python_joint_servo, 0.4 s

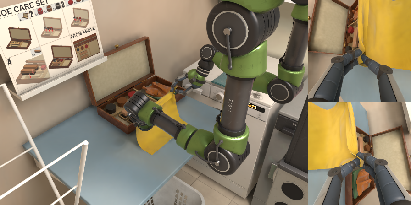R joints 3 -8 108 25 -95 -23, 513 -121 1054, 66 53 -53, 63 0 78, 0, tips 0 -3 143, 12 1 147, -12 1 146. L joints 1 -9 106 23 -91 -21, 511 113 1031, 67 -50 -55, -63 0 -77, 0, tips 0 8 145, 12 -3 148, -12 -4 147. Torso joints 839. Base. Camera -179 808 1815, 53 -61 -59, -75 -66 -1
right.servo_j([0.057, -0.140, 1.891, 0.428, -1.655, -0.405])
right.gripper.move(0.000)
right.move_thumb(0.000, -0.003, 0.143)
right.move_index(0.012, 0.001, 0.147)
right.move_middle(-0.012, 0.001, 0.146)
left.servo_j([0.014, -0.153, 1.846, 0.399, -1.582, -0.366])
left.gripper.move(0.000)
left.move_thumb(0.000, 0.008, 0.145)
left.move_index(0.012, -0.003, 0.148)
left.move_middle(-0.012, -0.004, 0.147)
torso.move(0.839)
base.move(0.000, 0.000, 0.000)

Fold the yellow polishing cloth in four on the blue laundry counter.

right.servo_j([0.050, -0.029, 1.717, 0.421, -1.677, -0.390])
right.move_thumb(0.000, 0.022, 0.126)
right.move_index(0.012, -0.023, 0.131)
right.move_middle(-0.012, -0.021, 0.132)
left.servo_j([0.012, -0.041, 1.671, 0.395, -1.603, -0.356])
left.move_thumb(0.000, -0.011, 0.136)
left.move_index(0.012, 0.013, 0.140)
left.move_middle(-0.012, 0.010, 0.140)
